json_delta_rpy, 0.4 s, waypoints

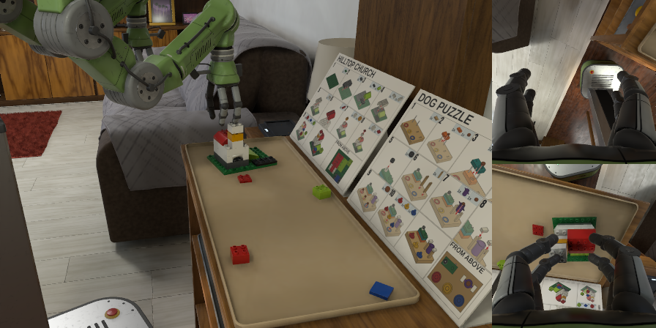R 458 -67 146, 0 0 -100, 15 99 0, 46, tips 19 -31 146, 18 31 147, -18 31 146, -18 -31 147. L 393 321 189, 0 0 -100, 0 -100 0, 126, tips 18 74 147, 18 -74 147, -18 -74 147, -18 74 147. Base. Camera -147 -1058 523, 52 75 -41, 83 -56 0

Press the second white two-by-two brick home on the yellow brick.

{"right": {"position": {"x": -0.9, "y": 1.3, "z": -15.1}, "rotation": {"roll": 0.1, "pitch": -0.1, "yaw": 0.0}, "index": {"index_x": 0.0, "index_y": 0.1, "index_z": -0.1}, "middle": {"middle_x": 0.0, "middle_y": 0.3, "middle_z": 0.0}, "ring": {"ring_x": 0.0, "ring_y": -2.2, "ring_z": 0.5}}, "left": {"position": {"x": -0.6, "y": -0.1, "z": 0.2}}, "base": {"forward": -0.1, "left": 0.0, "turn_left": 0.0}}
